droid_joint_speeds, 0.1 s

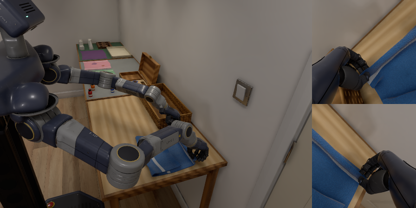R joints 41 79 -97 67 69 -45 23, 656 -229 824, 0 0 -100, 98 19 0, 2, tips 17 42 122, 21 59 125, 4 60 125, -12 55 122, -28 57 109. L joints 9 70 -79 59 42 -61 46, 654 4 826, 0 0 -100, -99 16 0, 3, tips 18 -43 121, 22 -61 125, 4 -60 125, -12 -57 122, -28 -59 109. Torso joints 517. Base. Camera 212 -812 1507, 33 80 -50, 93 -36 4

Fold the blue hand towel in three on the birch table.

[0.21, 0.03, -0.03, 0.41, -0.31, 0.07, 0.33, 1.00, 0.000, 0.000, 0.000, 0.000, 0.000, 0.000, -0.002, -0.012, -0.006, 0.000, 0.000, 0.000, 0.000, 0.000, 0.000, 0.18, -0.02, -0.05, 0.39, -0.19, -0.09, 0.21, 1.00, -0.003, -0.010, -0.006, 0.000, 0.000, 0.000, 0.000, 0.000, 0.000, 0.000, 0.000, 0.000, 0.000, 0.000, 0.000, 0.000, 0.000, 0.000, 0.00]
